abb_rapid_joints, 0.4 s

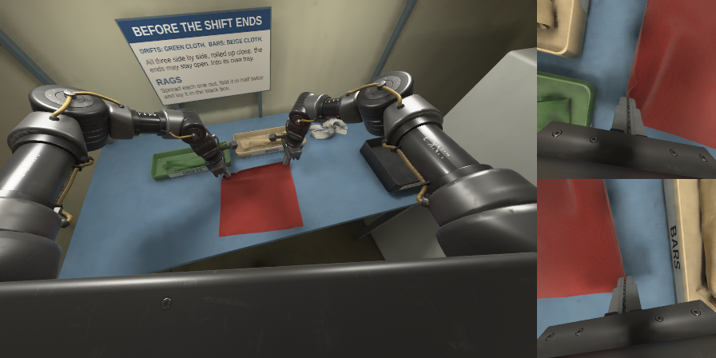R joints 86 6 -126 59 -47 20 50, 618 -105 29, -2 18 -98, 98 19 2, 2. L joints 86 21 -121 83 -46 2 74, 566 151 26, 6 -20 -98, -98 -19 -2, 2. Torso joints 834. Base. Head -3 57. Camera 120 -4 667, 54 -3 -84, -5 -100 0
T_ROB_R: MoveAbsJ [86.3,5.8,-126.2,59.3,-47.2,20.4,50.4], vmax, fine, tool0;
T_ROB_R: g_MoveTo 1.8;
T_ROB_L: MoveAbsJ [86.0,20.7,-120.6,83.0,-46.0,2.3,74.3], vmax, fine, tool0;
T_ROB_L: g_MoveTo 2.3;
Set_torso [834.4];
Set_base [0.0,0.0,0.0];
Set_head [-2.9,57.4];

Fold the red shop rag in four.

T_ROB_R: MoveAbsJ [83.8,3.4,-127.6,52.1,-45.1,21.8,47.9], vmax, fine, tool0;
T_ROB_R: g_MoveTo 0.4;
T_ROB_L: MoveAbsJ [84.7,19.2,-121.9,78.2,-44.0,2.4,71.8], vmax, fine, tool0;
T_ROB_L: g_MoveTo 0.0;
Set_torso [838.3];
